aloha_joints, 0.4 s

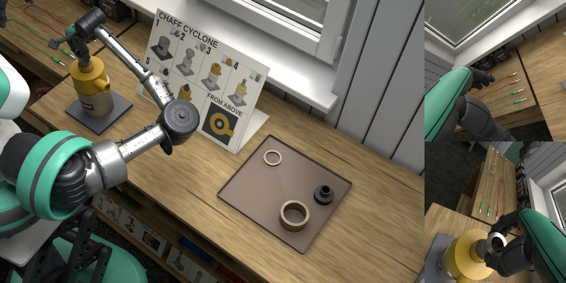R joints 88 30 -63 110 80 -76 12, 449 45 254, 4 2 -100, 43 90 3, 25, tips 15 28 124, 24 67 125, 6 68 125, -10 43 56, -22 42 51. L joints 114 74 -74 123 83 -90 47, 452 258 331, 0 0 -100, -100 0 0, 96, tips 15 12 123, 21 -106 124, 4 -106 125, -13 -107 122, -28 -104 102. Torso joints 229. Base. Camera -296 -750 1262, 52 26 -82, 45 -89 0
[1.994, 1.298, -1.284, 2.139, 1.455, -1.568, 0.827, 1.00, 0.015, 0.012, 0.123, 0.021, -0.106, 0.124, 0.004, -0.106, 0.125, -0.013, -0.107, 0.122, -0.028, -0.104, 0.102, 1.542, 0.530, -1.095, 1.918, 1.389, -1.325, 0.204, 0.26, 0.015, 0.028, 0.124, 0.024, 0.067, 0.125, 0.006, 0.068, 0.125, -0.010, 0.043, 0.056, -0.022, 0.042, 0.051, 0.229, 0.000, 0.000, 0.000]

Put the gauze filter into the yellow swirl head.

[1.994, 1.299, -1.284, 2.139, 1.454, -1.567, 0.827, 1.00, 0.015, 0.012, 0.123, 0.021, -0.106, 0.124, 0.004, -0.106, 0.125, -0.013, -0.107, 0.122, -0.028, -0.104, 0.102, 1.504, 0.544, -1.119, 1.937, 1.355, -1.291, 0.201, 0.10, 0.016, 0.047, 0.118, 0.023, 0.057, 0.122, 0.006, 0.057, 0.121, -0.010, 0.043, 0.056, -0.021, 0.042, 0.051, 0.229, 0.000, 0.000, 0.000]
